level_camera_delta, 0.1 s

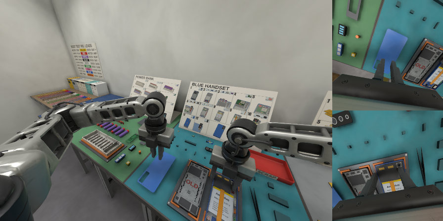R 198 392 231, 0 100 0, 86 0 -52, 58. L -33 338 294, 0 100 1, 93 1 -36, 17. Base. Camera 422, 0 46 89, 100 0 0

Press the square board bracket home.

R500498500500500500509 L500500500 B500500500
